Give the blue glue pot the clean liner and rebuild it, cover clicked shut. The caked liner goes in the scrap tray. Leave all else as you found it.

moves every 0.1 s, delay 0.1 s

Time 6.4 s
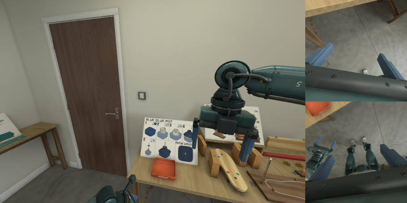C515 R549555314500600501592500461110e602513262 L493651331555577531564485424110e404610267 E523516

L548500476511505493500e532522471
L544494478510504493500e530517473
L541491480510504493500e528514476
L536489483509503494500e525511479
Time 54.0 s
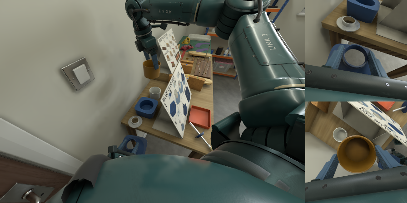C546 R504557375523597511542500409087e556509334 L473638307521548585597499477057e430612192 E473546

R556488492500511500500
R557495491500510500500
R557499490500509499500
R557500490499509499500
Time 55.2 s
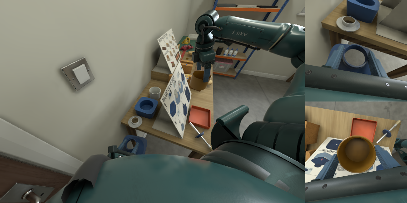C546 R566574362526597499497500400087e608526313 L473637307521548585597499477057e430612192 E473546

R519554490500509500500
R519554489500509500500
R519553489500509500500
R518553490500509500500
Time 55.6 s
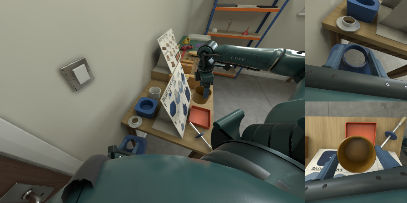C546 R574594359526596496486500401087e613533309 L473637307521548585597499477057e430612192 E473546

R518551491500508500500
R517547491500508500500
R512536493501506501500
R508524495501504501500
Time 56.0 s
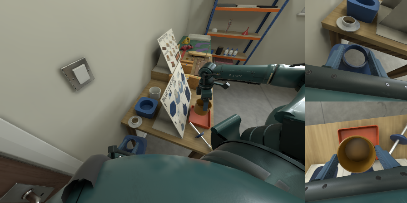C546 R581615355526596493474500403087e615538306 L473637307521548585597499477057e430612192 E473546

R504511498500502500500
hold
R500500500
hold
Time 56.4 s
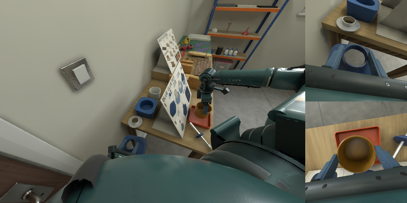C546 R582620354525597493472500404087e615539306 L473637307521548585597499477057e430612192 E473546

R500501499
R500507499
R501514498
R502520498
R502521498e497504503
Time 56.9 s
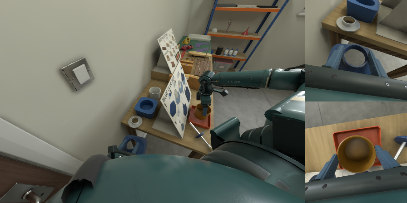C546 R583623353525596492472500404087e615539307 L473637307521548585597499477057e430612192 E473546

R501517499e498506503 Le499502500
R500510499
R500505499
hold
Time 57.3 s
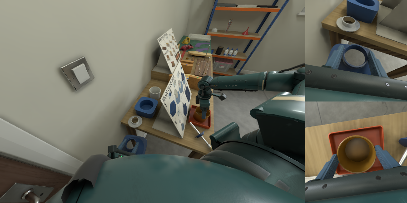C546 R583629353525596493472500404087e614540308 L473637307521548585597499477057e430612192 E473546

hold
R500500500
hold
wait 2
R500501500500500500521
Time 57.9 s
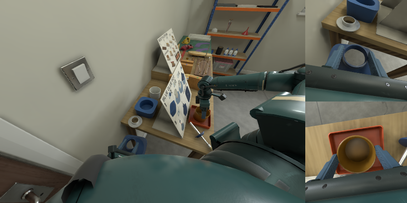C546 R583629353525596492472500404087e614540308 L473637307521548585597499477057e430612192 E473546

hold
R500500500
hold
hold
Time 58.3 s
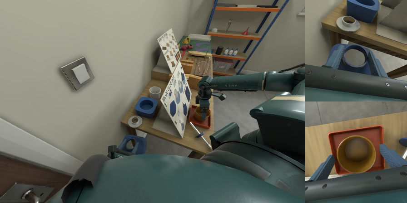C546 R583629353525596492472500404108e614540308 L473637307521548585597499477057e430612192 E473546

R500493500
R500484501
R498470503500499500500
R496459504500497499500
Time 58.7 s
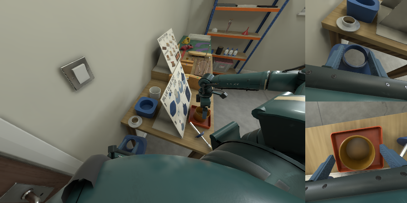C546 R583622353525597493472500404108e615540306 L473637307521548585597499477057e430612192 E473546

R492451508501494499500
R489448511501492498500
R488446514500491497500
R487446514500491497500
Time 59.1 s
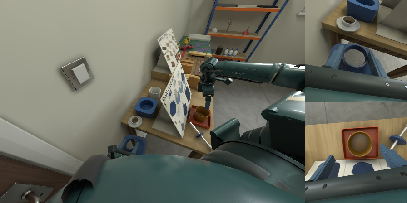C546 R579604357527596496480502402108e616539305 L473637307521548585597499477057e430612192 E473546

R487446514500491498500
R487447514500490498500
R484449516500490497500
R480451518501490497500e479478521
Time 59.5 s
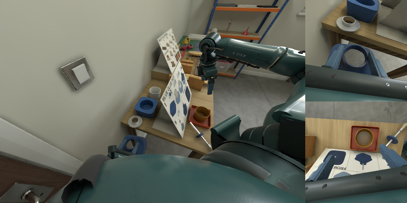C546 R574582363530595500494502400108e612535310 L473637307521548585597499477057e430612192 E473546

R471460523501490497500e473476525
R464470527501489497500
R457485529500489497500
R454494531500490498500
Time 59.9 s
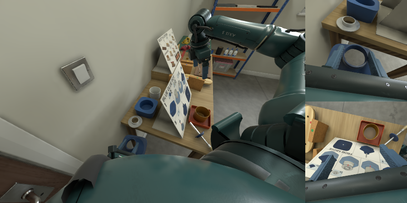C546 R559566374534594507511503401108e597524323 L473637307521548585597499477057e430612192 E473546

R453499531501491498500
R453501531501491498500
R452501532501490498500
R452501532501490498500e446493517
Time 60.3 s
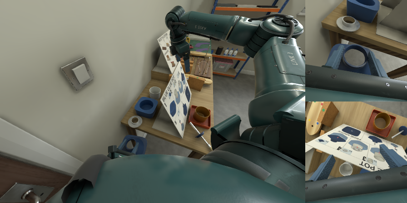C546 R539566387536593511524502403108e577521333 L473637307521548585597499477057e430612192 E473546

R452500532502490498500
R452500532502491498500
R454506531501490498500
R455514530501489498500
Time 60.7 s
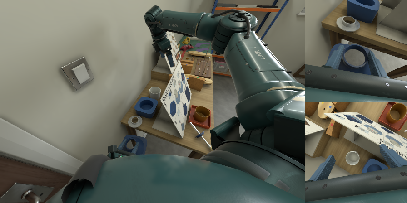C546 R522565398537591516536503407108e559519337 L473637307521548585597499477057e430612192 E473546

R465528525502488498500
R477541518502488497500
R490552511501489497500
R497556506501490498500
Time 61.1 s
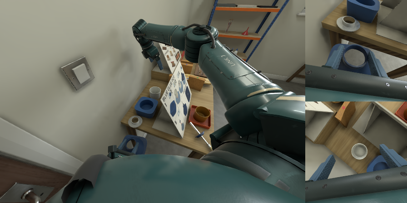C546 R508581407537590524552501415108e538529338 L473637307521548585597499477057e430612192 E473546

R501557503501490498500
R502556502501491498500
R501554501501491499500
R500551501501492499500
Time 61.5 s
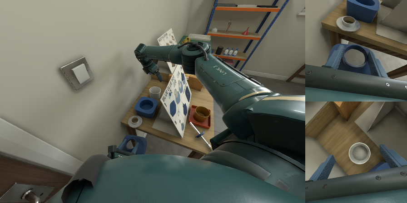C546 R508602408537588529562500421108e539538339 L473637307521548585597499477057e430612192 E473546

R500540501501493499500
R500527501501495499500
R500514501
R500506500
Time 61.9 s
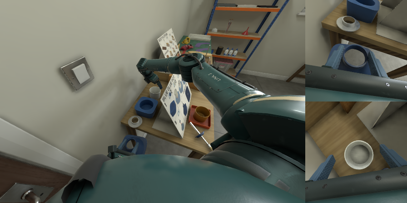C546 R509617409535587533569500427108e539546338 L473637307521548585597499477057e430612192 E473546

hold
hold
hold
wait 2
Re498495500
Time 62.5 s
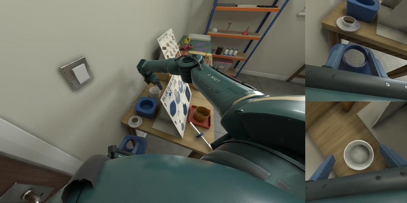C546 R508618409535587534569500427108e538547338 L473637307521548585597499477057e430612192 E473546

hold
Re494490500
Re492489500
hold
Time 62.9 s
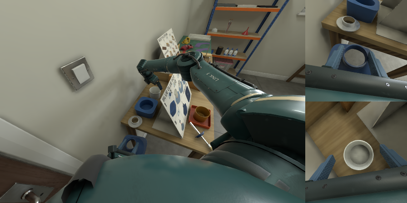C546 R509618409535587534569500427108e537545338 L473637307521548585597499477057e430612192 E473546

hold
hold
R501506500500500500497
R501513499
R500520499
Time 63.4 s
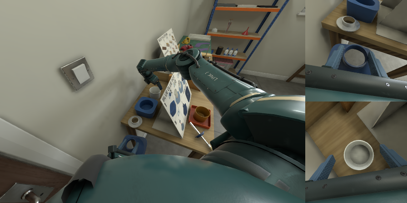C546 R509618409535587534569500427108e536543338 L473637307521548585597499477057e430612192 E473546

R500522499
R499519499
R500515500
R500508500
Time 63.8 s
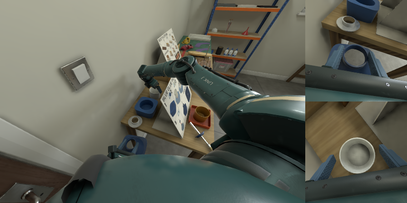C546 R509627409535587534569500427105e533550337 L473637307521548585597499477057e430612192 E473546

hold
hold
hold
R500500500499500500460
R500500500499500500460
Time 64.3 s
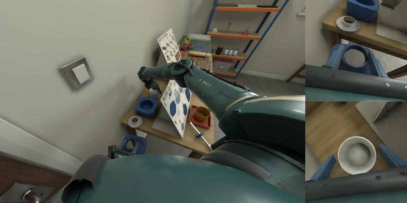C546 R509628409535587534569500427105e533551337 L473637307521548585597499477057e430612192 E473546

R500500499500500500460
R500500500500500500460
R501500500500500500490
R500500500500500500490
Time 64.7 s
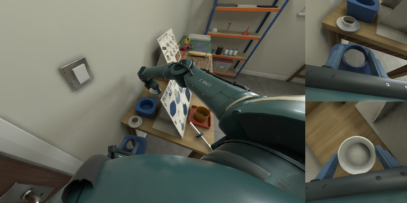C546 R509628409535588533569500427088e533551337 L473637307521548585597499477057e430612192 E473546

R500500500500500500490
hold
R500499500
R500492500
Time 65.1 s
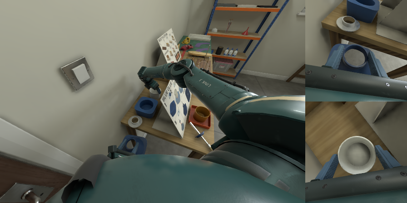C546 R509628408535588533569500427088e533551337 L473637307521548585597499477057e430612192 E473546

R500483500
R500470500
R500461499
R496459490
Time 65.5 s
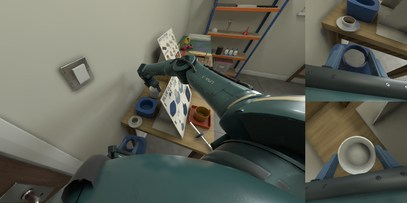C546 R508622408535588533569500427088e535546338 L473637307521548585597499477057e430612192 E473546

R491466477e514466502
R485480464
R482494456
R481502452
